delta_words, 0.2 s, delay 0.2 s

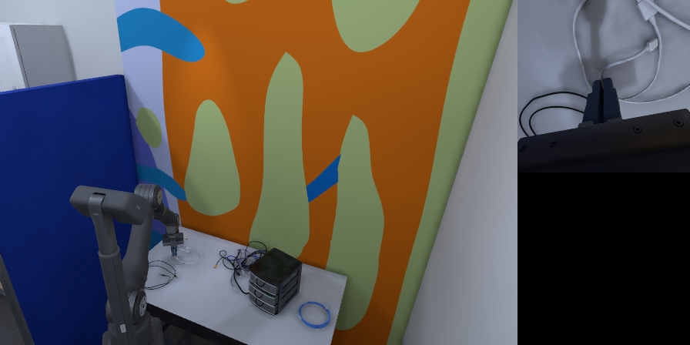R -432 1188 1453, 0 100 0, 97 0 25, 3. Camera 1227, 2 42 91, 100 -4 0

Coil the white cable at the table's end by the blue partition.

R left 5 down 18 near 3 cw 1 open 15
